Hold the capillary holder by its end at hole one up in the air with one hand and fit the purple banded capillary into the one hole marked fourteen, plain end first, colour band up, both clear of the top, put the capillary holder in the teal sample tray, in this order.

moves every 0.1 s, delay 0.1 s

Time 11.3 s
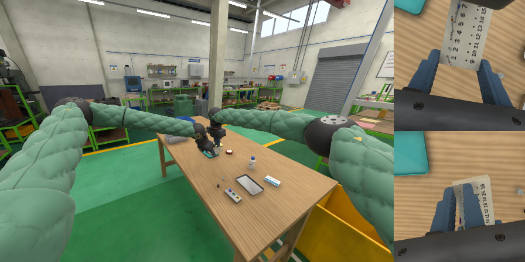C523 R535611442512599511565500424012e593541327 L523617427540585535565500424049e387534366

hold
R501500499
R501499499500500500488
hold
hold
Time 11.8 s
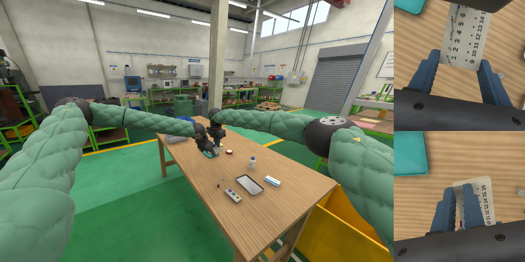C523 R535612442512599511565500424012e593542327 L523617427540585535565500424049e387534366

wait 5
R501498498
hold
hold
R500494497
R500490497
R499487497
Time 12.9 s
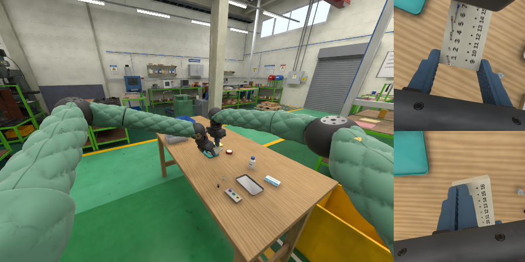C523 R535611442512599511565500424001e593541327 L523617427540585535565500424049e387534366

R500488496
R504491494500500501500e494502503
R508494491499500502500
R510496489498500502500
R509498487498500502500
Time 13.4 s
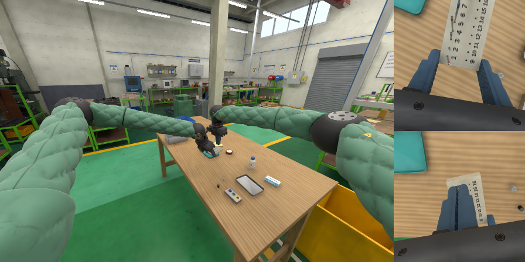C523 R536607440510599510565501424001e596538325 L523617427540585535565500424049e387534366

R501500488499500502500
R495501489
R490502491
R493502493
R496502495
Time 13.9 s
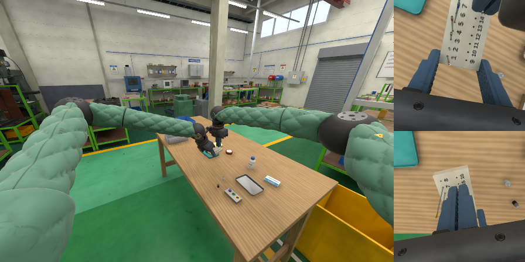C523 R535608435508599508565501424001e600537324 L523617427540585535565500424049e387534366

hold
R501499499
hold
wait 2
R501499498
R501499498499500500500
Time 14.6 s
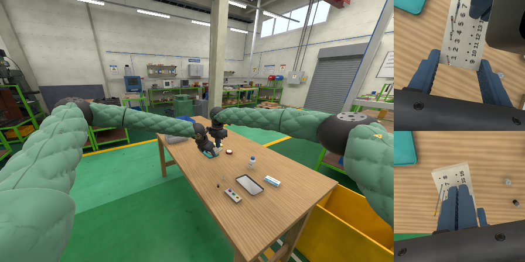C523 R534609435508599508565501424001e600538324 L523617427540585535565500424049e387534366

R501500498
hold
hold
R501499499
hold
R500500498
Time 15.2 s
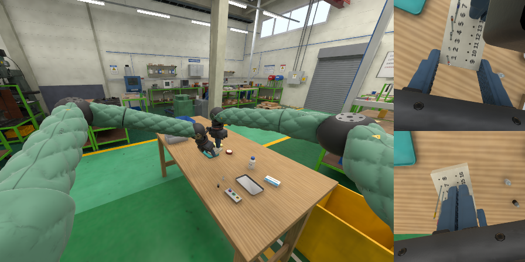C523 R535610435508599507565500424001e600538324 L523618427540585535565500424049e387534366

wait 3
R500498498
hold
R499498499
hold
R500499498
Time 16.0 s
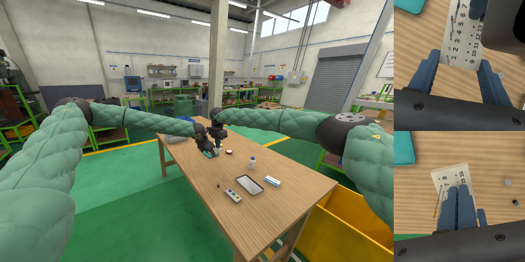C523 R534610435509599507565500424001e600538324 L523617427540585535565500424049e387534366

R501500498
hold
hold
hold
R500498498
hold
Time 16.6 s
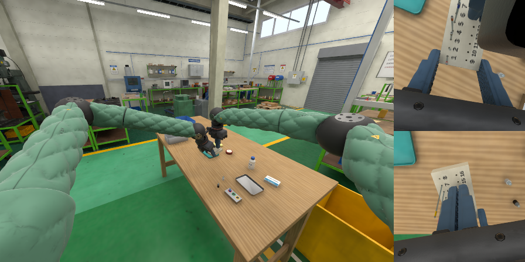C523 R534610435509599507565500424001e600539324 L523618427540585535565500424049e387534366

hold
R501498499
hold
R501499498
hold
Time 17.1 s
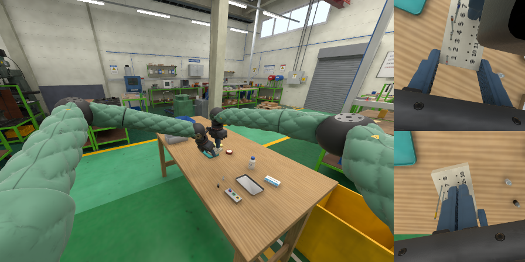C523 R534610435509599507565500424001e600539324 L523617427540585535565500424049e387534366

hold
hold
R500501499
R501503499
R501504498
R501503498
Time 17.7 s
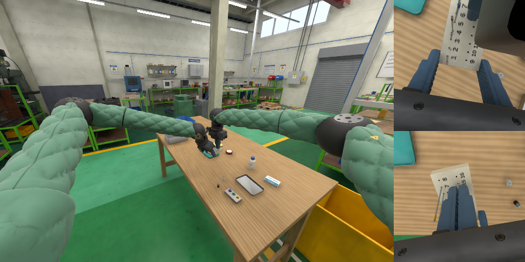C523 R534611435508599507565500424001e600539325 L523617427540585535565500424049e387534366

R501501498
hold
hold
R501499498499500500510
R501499498499500500507
hold
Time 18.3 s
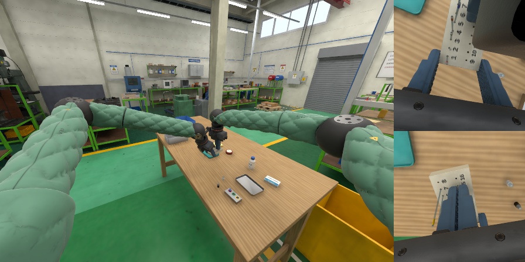C523 R535612435509599507565500424001e600540325 L523617427540585535565500424049e387534366

hold
hold
hold
R502495500
R505490503
R509485506
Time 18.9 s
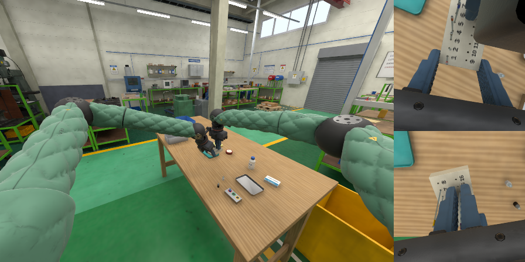C523 R535612435509599506565499424006e600540325 L523617427540585535565500424049e387534366

R511481508
R515479510
R520478515
R524479519501500500540
R525481519501500500540
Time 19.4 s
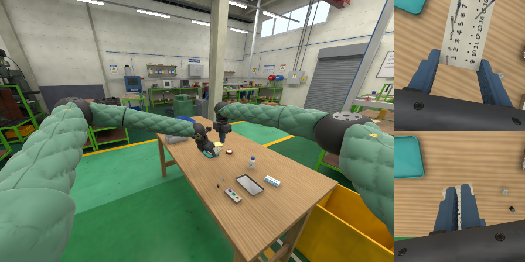C523 R543602442508599506565499424006e598538325 L523617427540585535565500424049e387534366

R522483516500500500540
R515488511500500500530
R509492505
R504496500
hold
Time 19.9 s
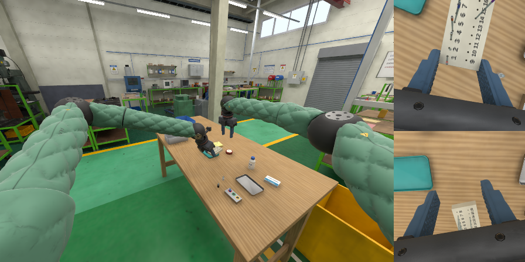C523 R551596449508599506565500424055e594538326 L523617427540585535565500424049e387534366

hold
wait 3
R506498492 L501498503500497500500
R512498484 L502499507500494500500
R520498474 L504499512499491500500
R524499467 L505499516499488500500
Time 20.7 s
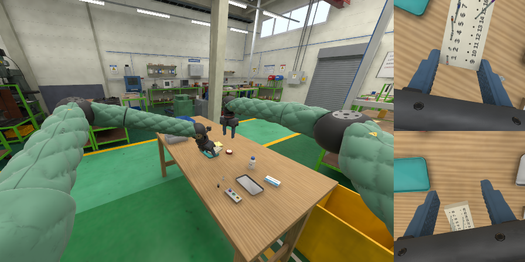C523 R554596446508599507565500424055e599536324 L524618429539585536568500427049e389534366

R528498463 L505499520499484501500e527498512
R529498461 L504500523499482501500e532497513
R529498460500501500500 L505500525498481500500e532499513
R530498459 L504501526498480500500
R527497463 L505499526499481501500
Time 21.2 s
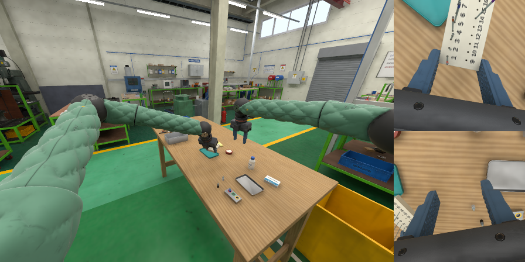C523 R567597428509599507565500424055e624531312 L525619441526587543586498450049e399532371

R524498467 L505500525499481501500
R517498475 L504501524498481500500e537503512
R512498483 L504501524498481500500
R505498491 L505499525499481501500
L505500525499481501500
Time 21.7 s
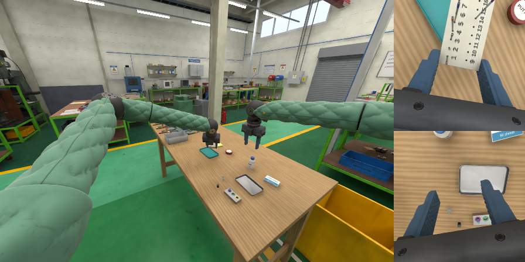C523 R578596413509599507564500423055e639529300 L527620456510588546599498484049e413531376

L505500523499481501500
R500498498 L504502523499481501500e543510509
R501498498e494504506 L504505520499482500500e543512509
L504511516499482500500
L502518512499482500500
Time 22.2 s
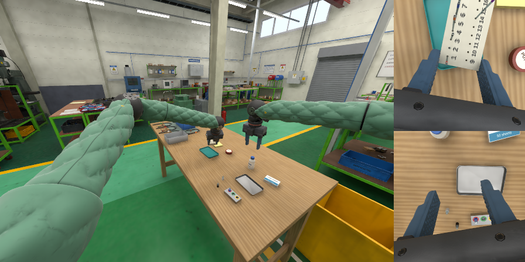C523 R578596412509599507564500423055e639528299 L529622469492590543598499519049e430533379

L501524508500484501500
L500527504500486501500e532525506
L500527501500488500500e529523505
L500521499500491500500
L500514499501494500500
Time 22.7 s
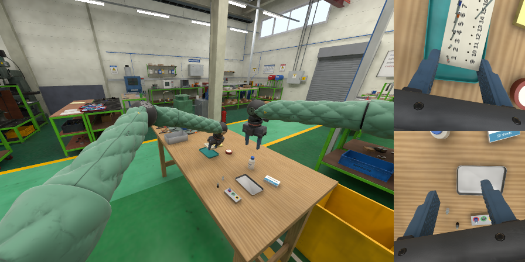C523 R578596412509599507564500423055e639528299 L530636473480591537589500546049e443541382

L500507498501497500500
hold
hold
hold
L499503499500499500500
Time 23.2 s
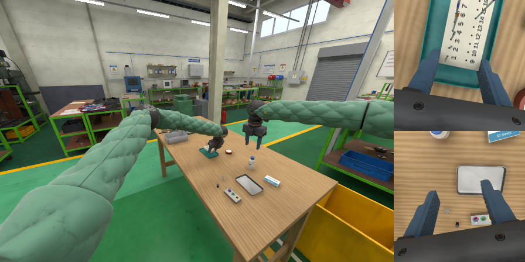C523 R578596412509599507564500423055e639528299 L530641473478590537586500551049e445543382

L499508499
L498510499
L499509499500500501500
L499507498
L500503498
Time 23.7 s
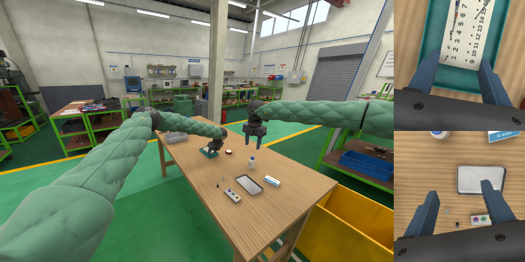C523 R578596412509599507564500423055e639528299 L529645474478590536585500552049e445546383

hold
L500499499
hold
hold
L500499499500500500511
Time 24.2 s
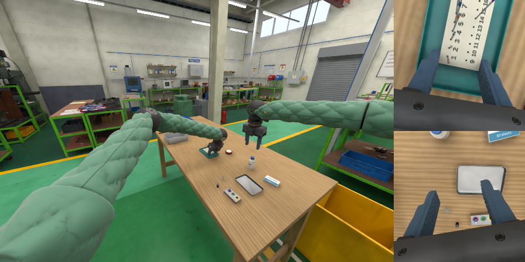C523 R578596412509599507564500423055e639528300 L529646474478590536585500552049e445547383

hold
hold
hold
L501493497
L502485494
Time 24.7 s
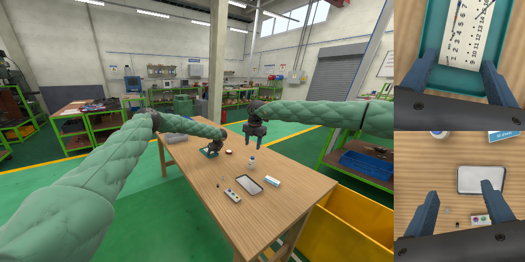C523 R578596412509599507564500423055e639528299 L529647474478591536585500552060e445547383

L504476492e511495500
L506469490
L509460486
L509452484e506484497
L510450483e508481496
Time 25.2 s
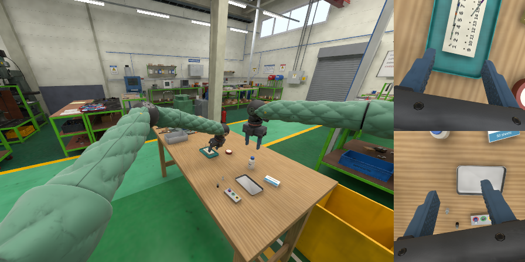C523 R578596412509599507564500423055e639528299 L531634470478590536585500552060e443539382

L510452484e509485497
L508460486500500500520e509489498
L506471490
L503484494
L501493497
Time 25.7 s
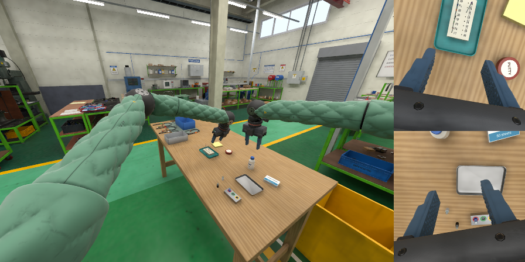C523 R578596413509599507564500423055e639528300 L536612463478590537586500552070e442527379

hold
hold
hold
hold
hold
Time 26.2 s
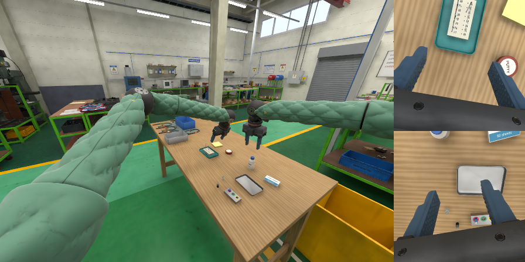C523 R578596413509599507564500423055e639528299 L536611462478590536586500552080e442527379

hold
hold
hold
hold
hold
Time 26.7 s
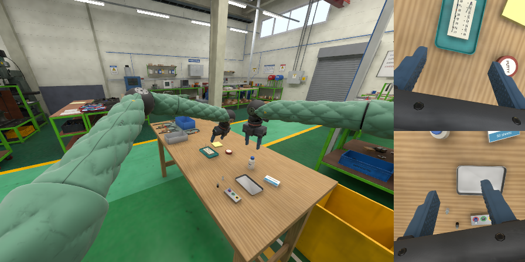C523 R578596413509599507564500423055e639528300 L536611462478590536586500552080e442527379

done
